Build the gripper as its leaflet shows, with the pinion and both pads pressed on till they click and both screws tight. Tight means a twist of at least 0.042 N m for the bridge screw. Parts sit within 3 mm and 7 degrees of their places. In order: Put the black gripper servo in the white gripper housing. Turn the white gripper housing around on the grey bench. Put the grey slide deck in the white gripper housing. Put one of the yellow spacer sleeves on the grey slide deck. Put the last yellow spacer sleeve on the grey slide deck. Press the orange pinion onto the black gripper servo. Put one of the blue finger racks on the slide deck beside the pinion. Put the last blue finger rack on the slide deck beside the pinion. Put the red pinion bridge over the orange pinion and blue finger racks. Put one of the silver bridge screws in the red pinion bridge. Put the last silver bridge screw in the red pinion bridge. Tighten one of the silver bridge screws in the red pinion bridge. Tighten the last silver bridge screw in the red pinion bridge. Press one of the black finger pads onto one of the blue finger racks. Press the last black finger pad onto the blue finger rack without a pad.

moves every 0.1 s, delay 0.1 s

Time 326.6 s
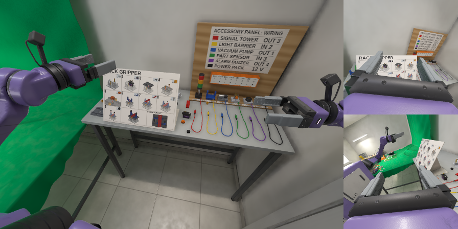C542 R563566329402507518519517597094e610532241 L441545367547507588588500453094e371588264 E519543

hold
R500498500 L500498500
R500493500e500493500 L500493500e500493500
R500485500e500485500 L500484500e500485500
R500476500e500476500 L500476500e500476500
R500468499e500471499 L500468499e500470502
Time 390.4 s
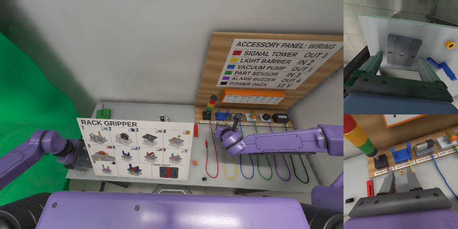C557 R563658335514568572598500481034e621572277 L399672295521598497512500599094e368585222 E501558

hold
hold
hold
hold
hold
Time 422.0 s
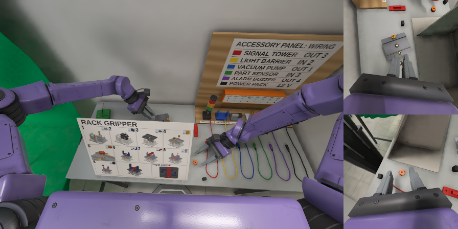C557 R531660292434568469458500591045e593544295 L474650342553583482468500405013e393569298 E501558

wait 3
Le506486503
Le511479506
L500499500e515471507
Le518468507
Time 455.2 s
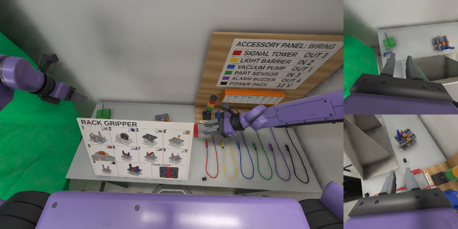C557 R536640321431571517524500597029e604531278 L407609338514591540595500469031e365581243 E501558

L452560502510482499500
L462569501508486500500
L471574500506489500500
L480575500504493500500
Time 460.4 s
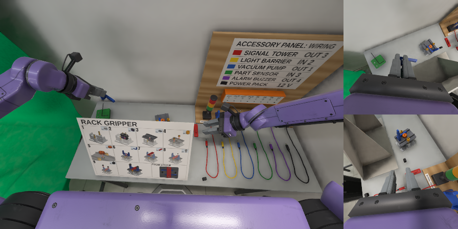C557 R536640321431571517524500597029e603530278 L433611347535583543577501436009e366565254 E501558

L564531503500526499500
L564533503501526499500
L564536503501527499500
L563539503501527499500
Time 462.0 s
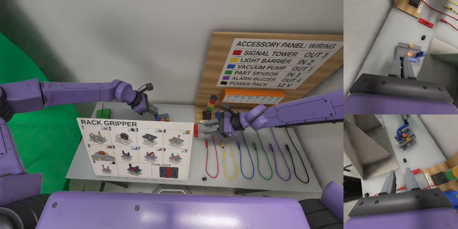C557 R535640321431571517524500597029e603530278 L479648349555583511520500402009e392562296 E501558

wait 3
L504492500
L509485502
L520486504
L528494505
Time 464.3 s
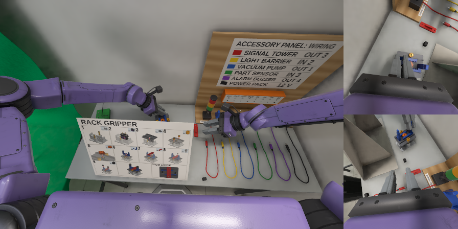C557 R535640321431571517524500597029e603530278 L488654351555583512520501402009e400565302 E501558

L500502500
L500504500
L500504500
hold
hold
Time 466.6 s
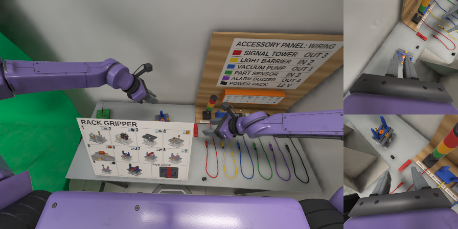C557 R540642324452579538563501578057e620544268 L479620347548585522540501408017e390544288 E501558

R512503505495526494500 L461481489496473505500
R512503504495526495500 L461488490496473505500
R512503504495526495500 L461492491496473505500
R511503503494526496500 L461496492495473505500
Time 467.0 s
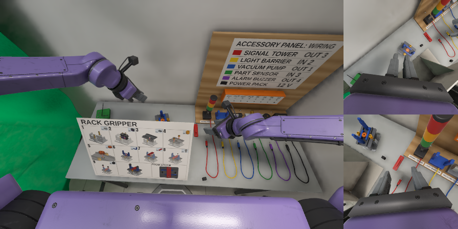C557 R545643325470584545583500555057e622550268 L466612343535589531566500425017e385536275 E501558

R511503502493526497500 L462499493495473505500
R511503502493526497500 L462502494494473504500
R511502502493526498500 L462505495494473504500
R511502502493526498500 L462507496494473503500e498493487
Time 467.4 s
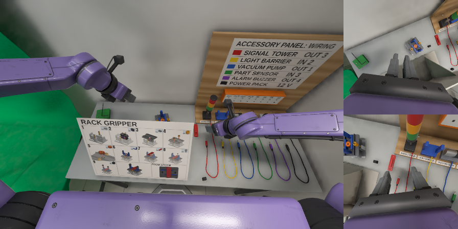C557 R548644326485588545595500530057e618547273 L455612341522592534585500447017e383535270 E501558

R511503501493527499500 L462508497494473503500e499494490
R510503501493526499500 L462510498494473503500
R509503500493526499500e485492515 L463511499494473503500
R507503501493526500500e484493515 L463512500494473502500
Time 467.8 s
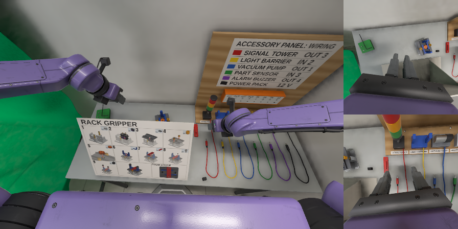C557 R551645326497591541600501506057e615545277 L445614340511594533595499469017e382533267 E501558

R505503501493526501500e484494515 L464512501494473502500
R503504502493526501500e483493516 L464512503494474501500
R500504502493526501500e481494517 L465512504494474501500
R497504502493526502500 L465513505494474500500
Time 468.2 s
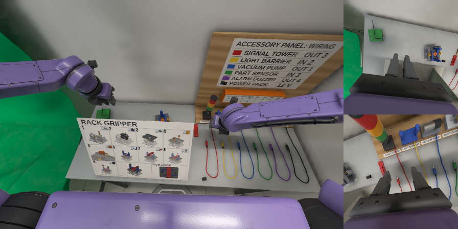C557 R553646326508594532597500475057e609543283 L432618341500596528600500500017e382534267 E501558

R494504503493526503500 L465514506494473499500
R491505503494526503500 L466514507494473499500
R488506504494526503500 L466515508494473499500
R486506505495526503500 L467516510494474498500
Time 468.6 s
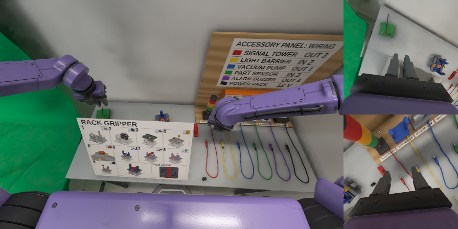C557 R551648327513597523586500450057e602541288 L422623343494598520596500528017e382535268 E501558

R485506505495526504500 L467517511495474498500
R485506505495526505500e483504514 L468518513495474497500
R484506505496526505500e485505513 L468519514495474497500
R484506505496526505500e486506512 L469521515495473497500
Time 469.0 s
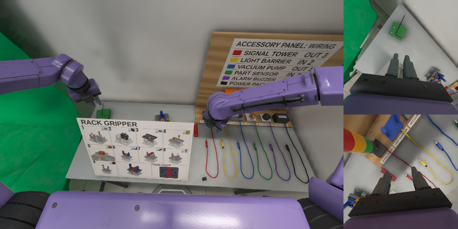C557 R548649329514598515572500430057e597541292 L413627345492599513586500551017e382537271 E501558

R484506505496526505500e486506511 L469523517496473497500
R483506505497526506500e486505510 L469526518496473496500
R483505505497526506500e488505509 L469530520497474496500
R483505506498526506500e489505508 L470535521497474495500
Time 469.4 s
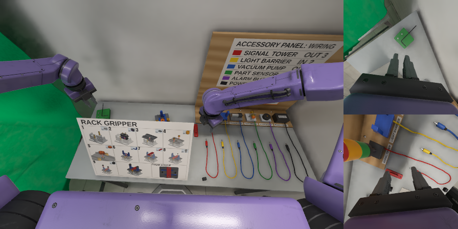C557 R542651330512599507550500413057e592543295 L403634351493600506568500573017e382541276 E501558

R483506506498526506500 L470541522497475495500
R483506506498526506500 L473549522498477496500
R483506506499526507500 L477554520498480496500
R484507506499524506500 L484551514499485498500
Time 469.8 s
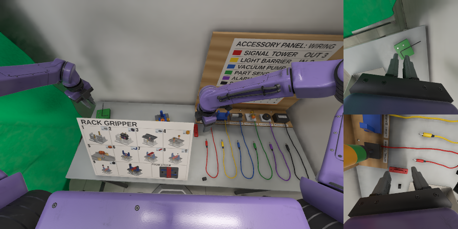C557 R537653332507600502524500403057e589544298 L394645357498600501546500589017e384550284 E501558

R486510505500521505500 L490543509500491498500
R490515504500516504500 L495529504
R493519502500511503500e496513507 L498518501
R497518501e497513506 L500509500501499500500
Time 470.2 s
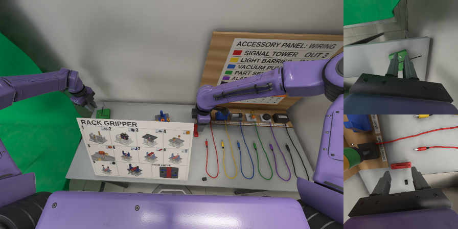C558 R533656334502600500500500400057e586546300 L390660361500600499534501594017e387559290 E501558

R499514500
R500508500
hold
hold
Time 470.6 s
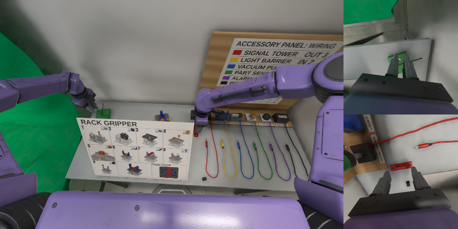C558 R532660334500600500495500400057e585549301 L390662361500600500534500594017e387560291 E501558

hold
R500500500
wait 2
R500510500
R500519499
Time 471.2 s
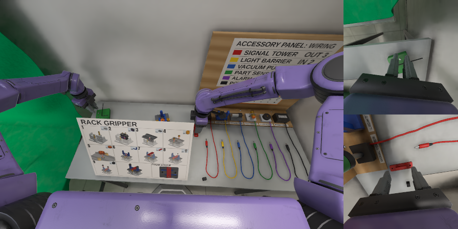C557 R532661334500600500495500400057e585549301 L390662361500600500534500594017e387560291 E501558

R500526499
R500527499
R501521500
R501515499
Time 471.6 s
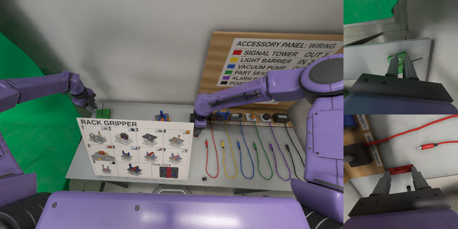C558 R532669334500600500495500400057e582554304 L390662361500600500534500594017e387560291 E501558

hold
hold
hold
hold
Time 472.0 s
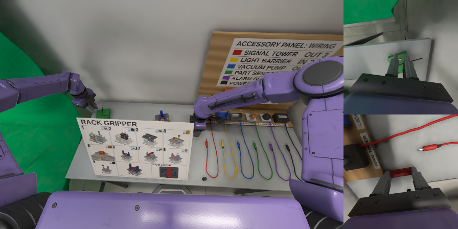C557 R532671334500600500495500400057e582555304 L390662361500600500534500594017e387560291 E501558

R500500500500500500460
R500500500500500500460
R500500500500500500460
R500500500500500500490
R500500500500500500490
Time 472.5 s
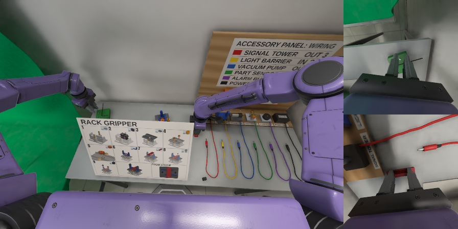C557 R532671334500600500495500400035e582555304 L390662361500600500534500594017e387560291 E501558

R500500500500500500490
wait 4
R499490500e506495497
R498479500500498500500
R495465501500494500500
R491458501500488500500
R485457502500483500500
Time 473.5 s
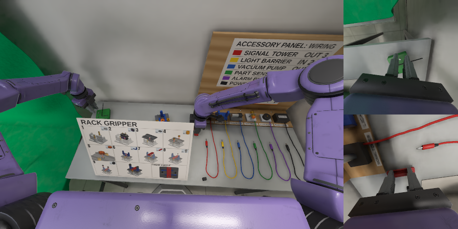C558 R531666334500600500497500400035e583552303 L390662361500600500534500594017e387561291 E501558

R481461502500478500500
R479468502500476500500e499493498
R478474503500474500500e497498500
R478480504500474500500e495501502
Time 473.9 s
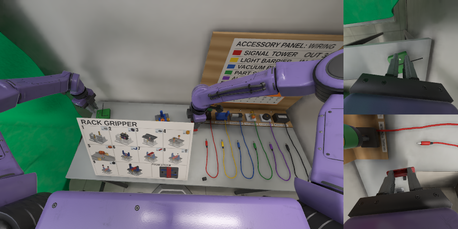C557 R526653335500600500520500402035e584547301 L390662361500600500534500594017e387561291 E501558

R478484503500474500500e492504504
R478486503500474500500
R477488503500474500500
R478490503500474500500
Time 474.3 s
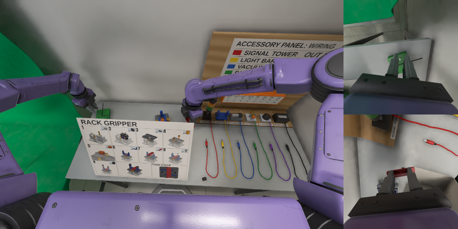C557 R519648336500600500547500411035e581548302 L390662361500600500534500594017e387561291 E501558

R478492503500473500500
R478494503500474500500
R478495503500474500500
R477495503500474500500e488510506
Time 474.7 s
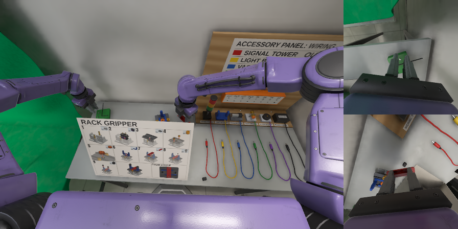C557 R513645336500600500567500426035e578549304 L390662361500600500534500594017e387561291 E501558

R477495503500473500500e489512506
R477496503500473500500
R478496503500474501500
R478497503500474501500
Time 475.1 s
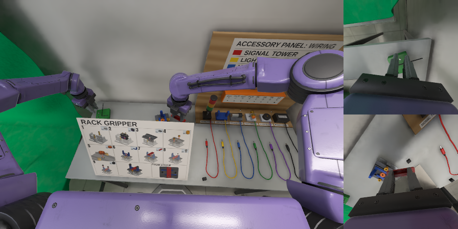C557 R505644338500600500587500450035e573553306 L390662361500600500534500594017e387560291 E501558

R478497503501474500500
R478497503501474500500
R478498503501474500500
R478498503500474500500
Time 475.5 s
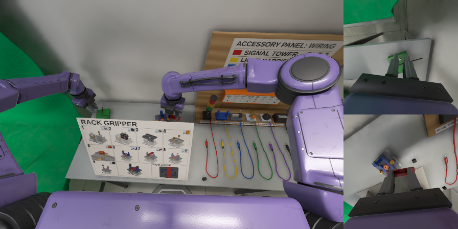C557 R499643338500600500596500473035e570555307 L390662361500600500534500594017e387560291 E501558

R478500503500474500500e484515505
R479501503500475500500
R480503503500477500500
R484504502500481501500
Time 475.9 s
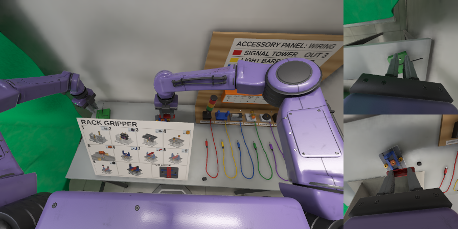C557 R492643340500600500600500503035e564560309 L390662361500600500534500594017e387561291 E501558

R488505502500485500500
R492505501
R495505500500494500500
hold
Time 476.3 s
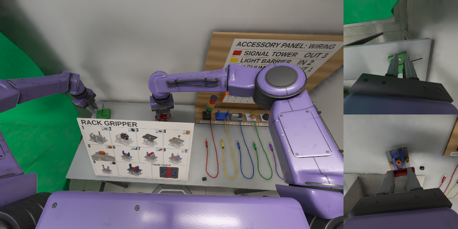C557 R488645340500600500598500519035e561563309 L390662361500600500534500594017e387561291 E501558

R499502500
hold
hold
hold
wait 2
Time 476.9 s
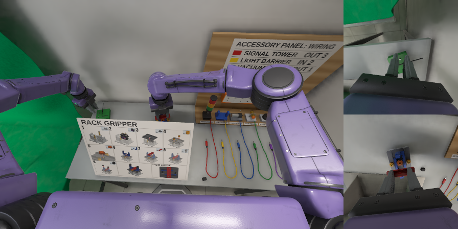C557 R487645340500600500598500521035e561563309 L390662361500600500534500594017e387561291 E501558

R500509502
R499518505
R498525506
R498526506
R499521505
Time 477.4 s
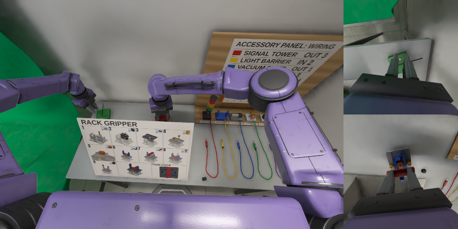C557 R487650341500600500598500521035e558567309 L390662361500600500534500594017e387561291 E501558

R500515503
R500509501e501509500
R500507500
R500507500
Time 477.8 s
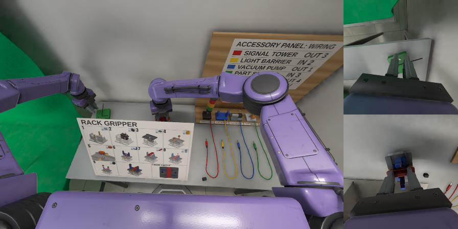C557 R487655342500600500598500521035e558569310 L390662361500600500534500594017e387561291 E501558

R500507500
hold
hold
R500502500
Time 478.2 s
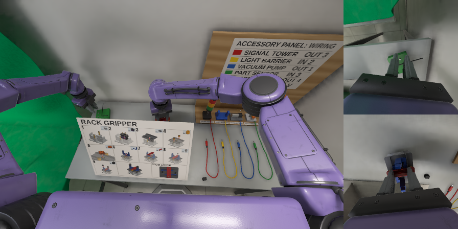C557 R487657342500600500598500521035e558570310 L390662361500600500534500594017e387560291 E501558

hold
hold
R500501500500500500514
R500501500500500500508
hold
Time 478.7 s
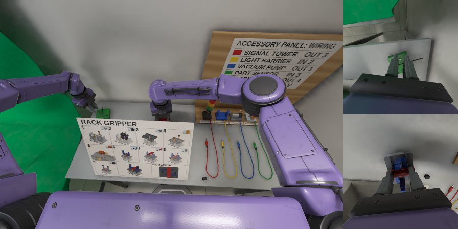C557 R487657343500600500598500521049e558570310 L390662361500600500534500594017e387560291 E501558

hold
hold
hold
R500491500 L502506500500501500500
R500480500 L504512500
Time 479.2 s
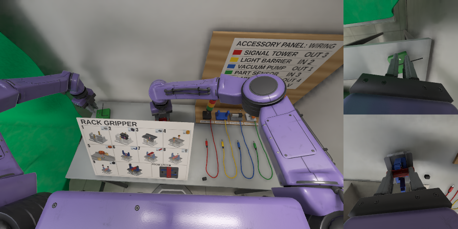C557 R487656342500600500598500521043e558570310 L390662361500600500534500594017e387561291 E501558

R501462500501500500500 L504516499
R503447499502499500500 L503516499
R507436497503497500500e519463495 L502512499
R511430496504496501500e524461493 L501508499
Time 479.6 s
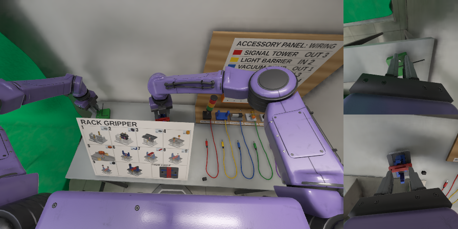C558 R487646342500600501598500521043e559565309 L391666361500600500534500594017e388562292 E501558

R517428494506493502500e533461490 L501504500
R524430492509490503500e541461486
R531437489512487504500e551465481
R536445487514484505500e559473477
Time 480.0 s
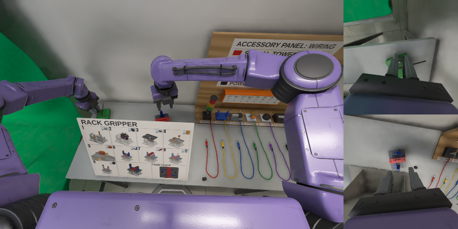C557 R492625341497600509596501528043e568553307 L391668361500600500534500594017e388564293 E501558

R540457485516483506500e564484474
R541467485516482506500e567495472
R541478484516482507500
R541485484516481508500
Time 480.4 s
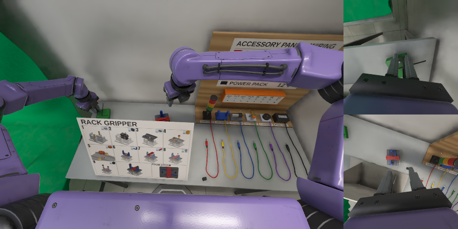C557 R504611337488596524589500545043e587546299 L391668361500600500534500594017e388564293 E501558

R540492484515481509500
R540497483515482510500
R540502483514482511500
R539508482513482512500
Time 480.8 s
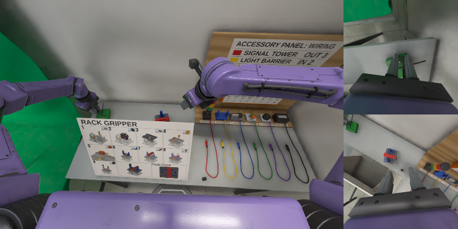C557 R516609332473590535579500562043e608552288 L391668361500600500534500594017e388564293 E501558

R539516482513482512500
R538526482512482513500
R535539483511483512500
R531550485509485511500
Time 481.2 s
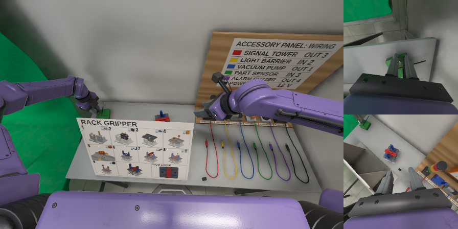C557 R528614326454580539566500576043e626564268 L391668361500600500534500594017e388564293 E501558

R524558488507489509500
R517560492505492506500
R511553495
R506542497
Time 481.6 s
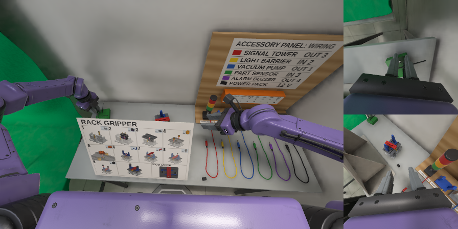C557 R535631323442572539556500583043e632573252 L391668361500600500534500594017e388564293 E501558

R503529498501499501500
R501517499
R500509499
hold
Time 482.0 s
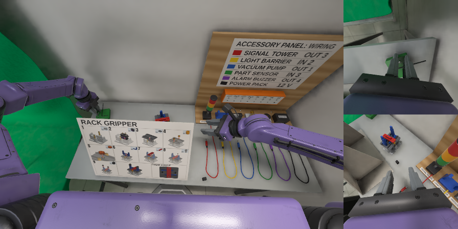C557 R536640322441570539555500584043e632575252 L391668361500600500534500594017e388564293 E501558

hold
hold
hold
hold
L500500500500500500483
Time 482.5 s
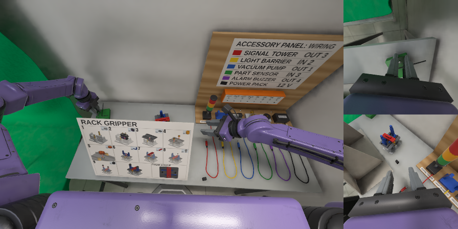C557 R536640322441570539555500584043e632575252 L391668361500600500534500594017e388564293 E501558

hold
hold
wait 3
L500495500
L502490498500501500500
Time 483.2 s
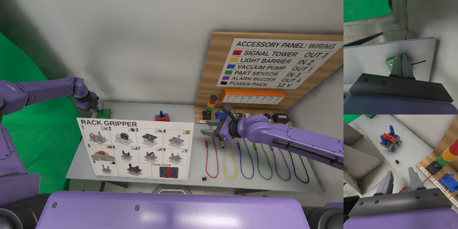C557 R536640322441570539555500584043e632575252 L391668361500600500534500594006e388564293 E501558

L508487493500505500500
L516485486500509500500
L528483477500515500500
L538480471500520500500
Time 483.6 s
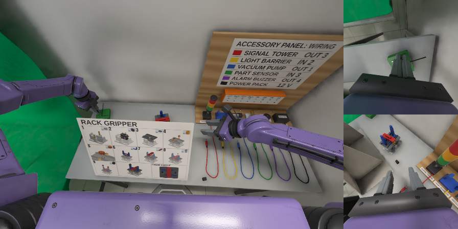C558 R536640322441570539555500584043e632575252 L393665359500600500538500593006e387561291 E501558

L546478467500523500500e495472485
L550477466499525500500
L552476467499526500500
L553476470499527500500
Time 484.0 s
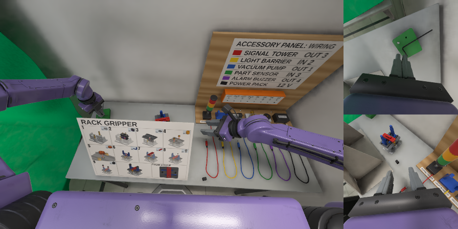C557 R536640322441570539555500584043e632575252 L407658349500600501560499580006e385551285 E501558

L554477473499527500500
L555477476499527500500
L555477479499527500500
L555477482499527500500
